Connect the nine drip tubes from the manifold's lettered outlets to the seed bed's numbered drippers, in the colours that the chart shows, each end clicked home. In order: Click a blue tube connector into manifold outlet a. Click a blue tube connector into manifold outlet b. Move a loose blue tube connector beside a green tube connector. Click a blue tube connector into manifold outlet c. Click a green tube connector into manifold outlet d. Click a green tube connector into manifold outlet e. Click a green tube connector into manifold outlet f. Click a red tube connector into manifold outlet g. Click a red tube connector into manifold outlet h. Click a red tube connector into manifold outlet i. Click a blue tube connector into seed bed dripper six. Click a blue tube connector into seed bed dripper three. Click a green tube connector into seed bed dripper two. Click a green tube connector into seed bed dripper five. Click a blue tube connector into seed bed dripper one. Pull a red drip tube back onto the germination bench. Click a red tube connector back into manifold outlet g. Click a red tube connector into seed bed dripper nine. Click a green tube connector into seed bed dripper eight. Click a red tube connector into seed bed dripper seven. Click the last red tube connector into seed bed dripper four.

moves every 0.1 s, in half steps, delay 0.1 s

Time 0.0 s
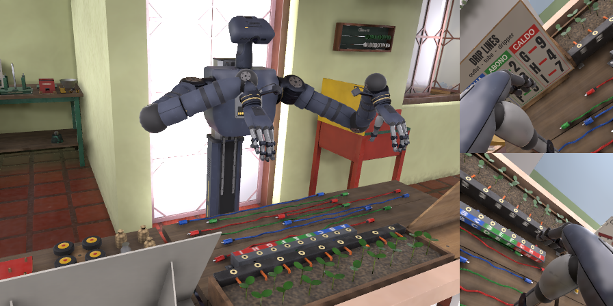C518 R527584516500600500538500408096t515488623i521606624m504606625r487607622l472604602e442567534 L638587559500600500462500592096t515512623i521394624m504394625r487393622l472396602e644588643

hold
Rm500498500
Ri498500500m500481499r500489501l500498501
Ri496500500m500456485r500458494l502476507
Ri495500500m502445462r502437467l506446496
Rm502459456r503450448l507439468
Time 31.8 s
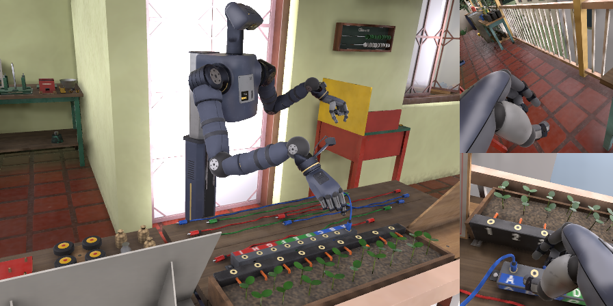C518 R586623502540591509530496405015t515525624i515568626m506543574r490540566l478539560e497614561 L638597689522592467403518487015t515474624i515433625m506457575r490460566l479461560e562598758

R458472521486496533500
R457480526486498535500
R458488530486498535500
R457496532486496533500
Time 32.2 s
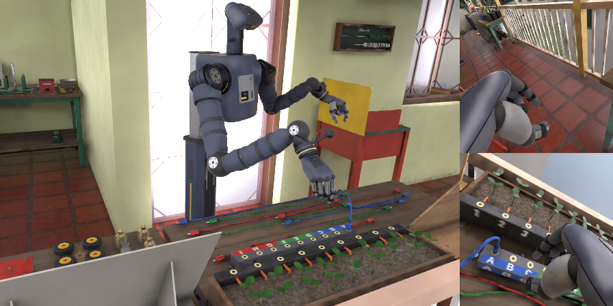C518 R576617507516599499533493406015t515525624i515568626m506543574r490540566l478539560e495612557 L638597688522592467403518487015t515474624i515433625m506457575r490460566l479461560e562598758

R457506534486496533500
R459516534486498535500e481498492
R464524534486498535500e484498494
R469532533486498533500
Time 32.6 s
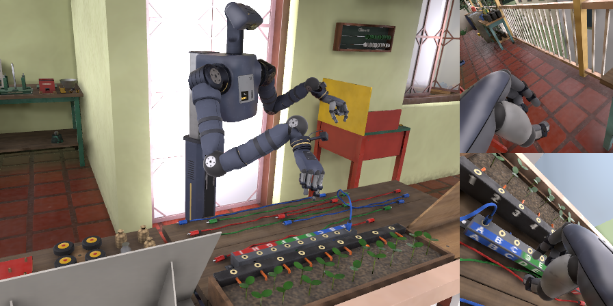C518 R565618513491599487537492407015t515525624i515568626m506543574r490540566l478539560e491611555 L638597689522592467403518487015t515474624i515433625m506457575r490460566l479461560e562598758

R473540530486498533500
R477544529486498533500
R481550524486498533500
R487554520486496533500
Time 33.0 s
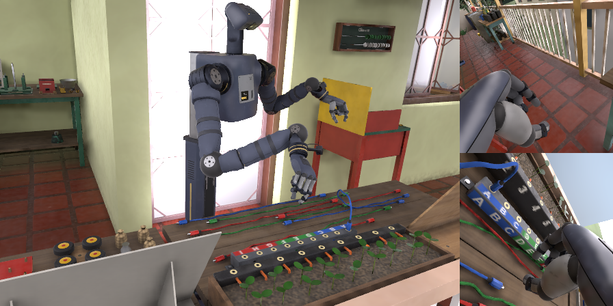C518 R558625520467591476541491409015t515525624i515568626m506543574r490540566l478539560e489612556 L638597689522592467403518487015t515474624i515433625m506457575r490460566l479461560e562598758

R491552515486496533500
R498546509486498533500
R502534506487498530500
R501524504490498523500
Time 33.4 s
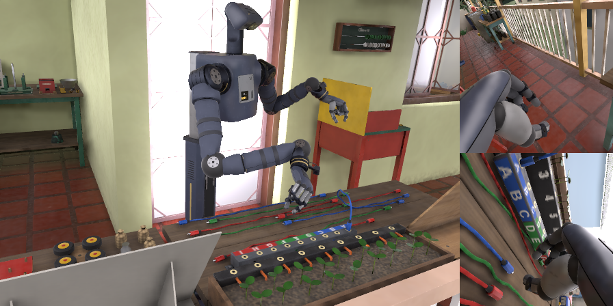C518 R555636523446577466545492411015t515525624i515568626m506543574r490540566l478539560e491613558 L638597689522592467403518487015t515474624i515433625m506457575r490460566l479461560e562598758

R501514502493500514500
R500506500497500505500
hold
hold
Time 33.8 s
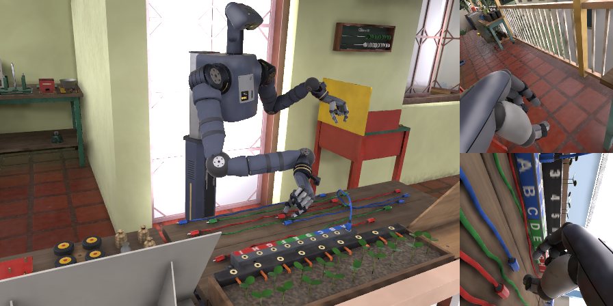C518 R555639523438568461546492412015t515525624i515568626m506543574r490540566l478539560e494613559 L638597689522592467403518487015t515474624i515433625m506457575r490460566l479461560e562598758

R500502500t500499501i500498500
R501518502t500501500i500497499
R499536502t501506499i501492498m500500499r500500498l501500499
R499538502t500502500i500498500m500501500r499500500l501500500
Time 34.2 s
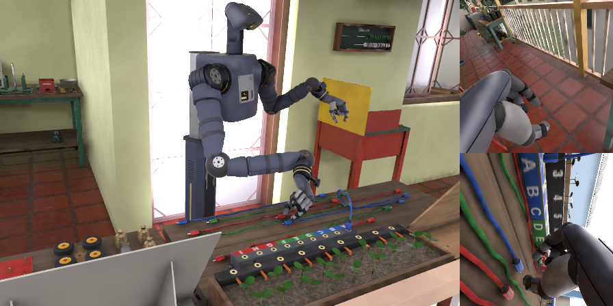C518 R555642523438568461546492412014t515525624i515566625m506543574r490540566l478539560e494614560 L638597689522592467403518487015t515474624i515433625m506457575r490460566l479461560e562598758

R501532502t500505499i500495499m500500499r500500499l500500499
R500526500t501508498i501492498m500500497r500500497l500500497
R500520500t501499501i499503501m500500501r500500501l500500501
R498516499t504497502
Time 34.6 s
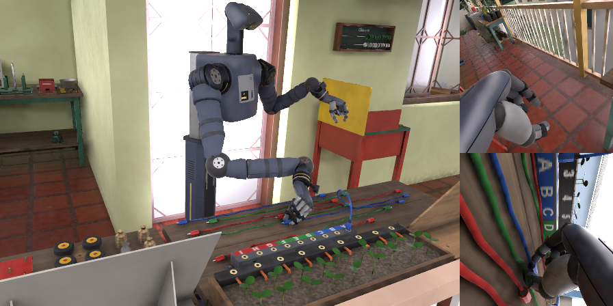C518 R555648524438568461546492412005t512531623i516559624m507543572r490540564l479539557e493615562 L638597689522592467403518487015t515474624i515433625m506457575r490460566l479461560e562598758

Rt504500502i500502502l500500502
Rt504503501i500499501
Rt504504501i500498501
Rt504506500i500497500
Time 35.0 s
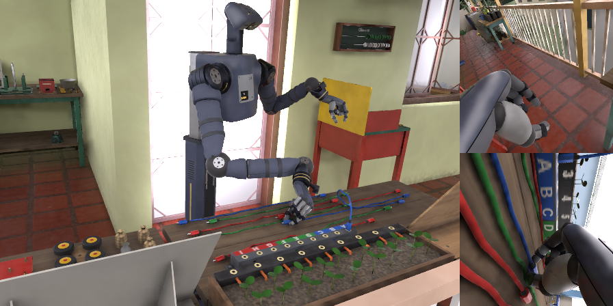C518 R556648524438568461546491412005t511531624i516559625m507543574r490540566l478539560e494615562 L638597689522592467403518487015t515474624i515433625m506457575r490460566l479461560e561598758

Rt504504500i500499500
Rt504510498i501493498m500500499r500500498l501500499
Rt505514496i502488496m500500497r500500497l501500497
Rt505516495i502486495r500500497
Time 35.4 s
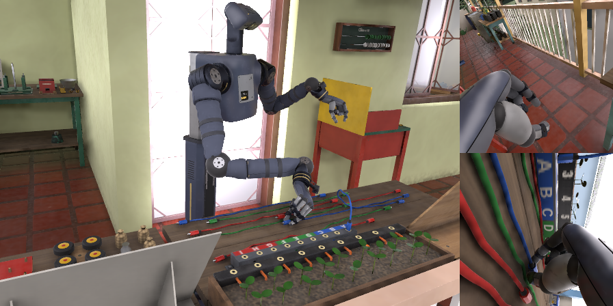C518 R556648524438568461546491412002t511534625i516558625m507544574r490540565l479539559e494615562 L638597689522592467403518487015t515474624i515433625m506457575r490460566l479461560e561598758

Rm500500497r500500497l501500497
Rm500500497r500500497l501500497
Rm500500497r500500497
hold
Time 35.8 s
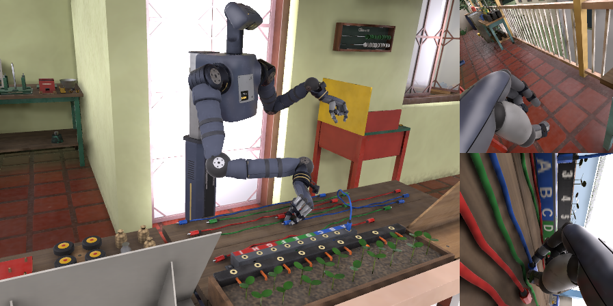C518 R556648524438568460546491412001t512535624i516558625m507544570r490540561l479539555e494615562 L638597689522592467403518487015t515474624i515433625m506457575r490460566l479461560e561598758

Rm500500497r500501497l500500498
R495514497t505516495i503485495m500500497
R495506497507500494500t505518494i503483494m500500497l500501498e485498491
R493496496512500484500m500500497r500501498
R493478496516502475500m500500497l500501499
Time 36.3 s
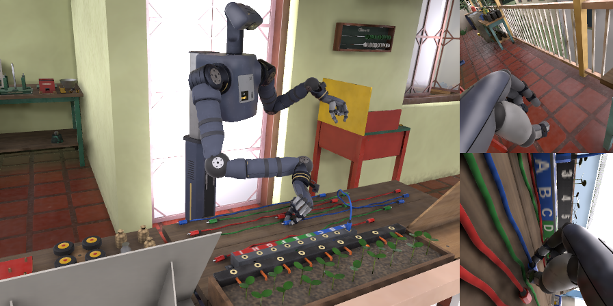C518 R556647524441571462546491412001t512535624i516558626m507544566r490540558l479540553e493615561 L638597689522592467403518487015t515474624i515433625m506457575r490460566l479461560e562598758

R495460497517502469500i503483493m500501498l500501499
R499448498516502465500t504513496i502488496m500501498r499501499
R505446497514502465500t503509497i501492497l500501499
R514450490514502467500r499502499
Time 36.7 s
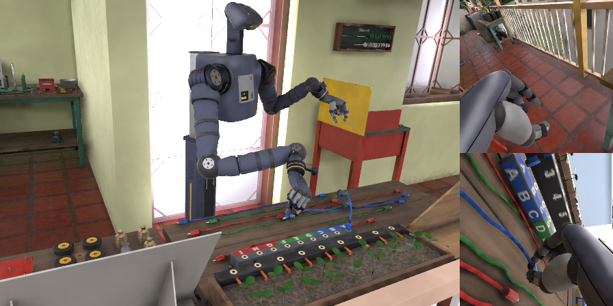C518 R556639523460587472543491410002t512534625i516558626m507545563r490541557l478541551e486615559 L638597689522592467403518487015t515474624i515433625m506457575r490460566l479461560e562598758

R521454484516502467500m500500501
R525462479516502467500r500501500
R530470473516502467500
R533476468516504465500
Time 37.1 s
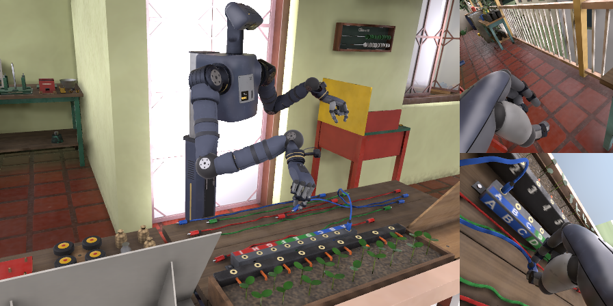C518 R562630520483597484539491408002t513534624i516558625m507545563r490543556l478542551e485615559 L638597688522592467403518487015t515474624i515433625m506457575r490460566l479461560e562598758

R534482466514504465500e503498495
R534488464514502467500
R533490462516502467500t502511497i502490497
R534494464516502465500t502510497i502491497
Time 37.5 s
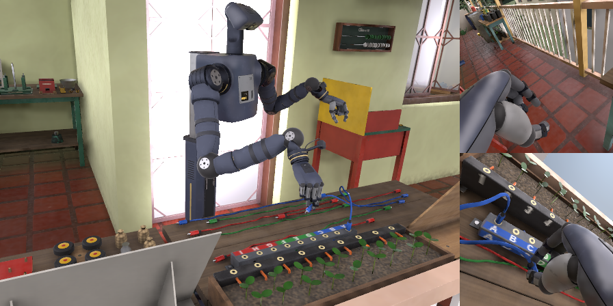C518 R570627513508600496535493407002t513534624i516558625m507545563r490543556l478542551e486614558 L638597688522592467403518487015t515474624i515433625m506457575r490460566l479461560e562598758

R531498463514502465500t502512497i502489497
R531502463514502465500t502514496i501487496m500500499
R533504462514502465500t503515496i502486495
R533510462514502465500t503517495i502484494
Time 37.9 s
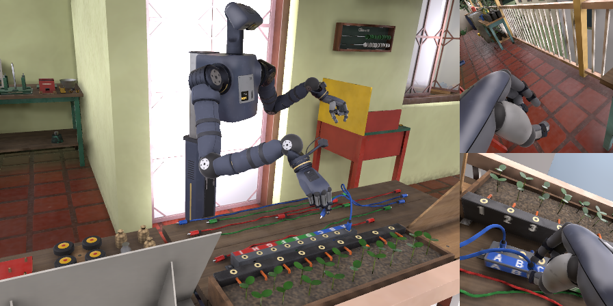C518 R579626505534594507532495405002t512534624i516558626m507545563r490543556l478542551e488614559 L638597689522592467403518487015t515474624i515433625m506457575r490460566l479461560e562598758

R530516463516502465500t504519494i503483493
R521524472516502465500
R513526480514502467500i503483493
R505524488511502472500
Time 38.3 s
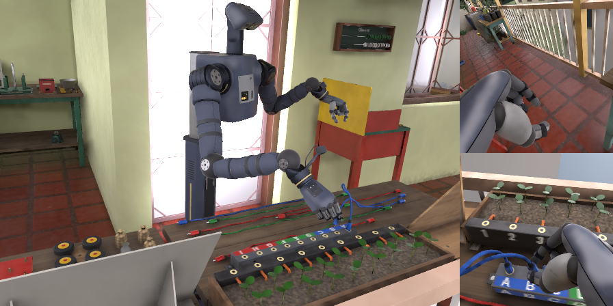C518 R585630498557580516530498405002t511535624i516557625m507545563r490543556l478542551e489615560 L638597688522592467403518487015t515474624i515433625m506457575r490460566l479461560e562598758

R499520496508502477500t505516495i503486495
R498512501505502488500t504511497i501491497r500500499
Rt504509497i501493497
Rm500500501r500501500
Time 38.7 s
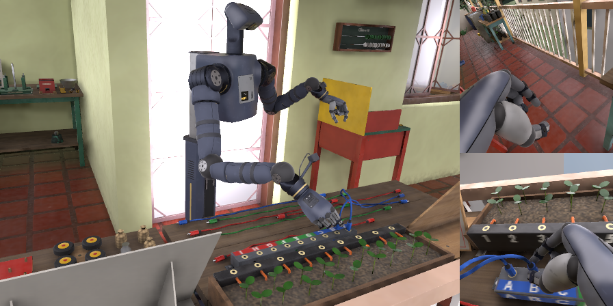C518 R586633497567571520528500404002t511534625i516557626m507545563r490543556l478542551e487617563 L638597688522592467403518487015t515474624i515433625m506457575r490460566l479461560e562598758

R500500500r500500501
Ri501492498l500500501
hold
R500500500503500497500t503510497i501491497
